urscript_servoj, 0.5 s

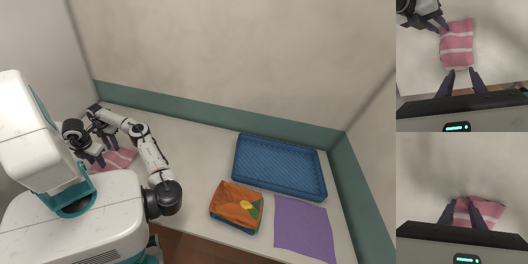R joints 91 -5 -97 37 -85 92 75, 580 -32 18, -5 -10 -99, -54 -83 11, 41. L joints 121 18 -100 112 -73 78 55, 380 13 142, 18 -4 -98, -58 -81 -7, 44. Torso joints 242. Base. Camera -267 -194 887, 67 -28 -69, -32 -94 7
servoj([1.5932, -0.0931, -1.7006, 0.6455, -1.4922, 1.6104, 1.3099]) # right
rq_move(174) # right
servoj([2.1144, 0.3209, -1.7467, 1.9547, -1.2686, 1.3539, 0.9546]) # left
rq_move(167) # left
set_torso([0.242])
set_base([0.000, 0.000, 0.0000])

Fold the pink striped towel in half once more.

servoj([1.5925, -0.0605, -1.7020, 0.6994, -1.4933, 1.6037, 1.3312]) # right
rq_move(212) # right
servoj([2.1136, 0.3191, -1.7467, 1.9497, -1.2681, 1.3552, 0.9514]) # left
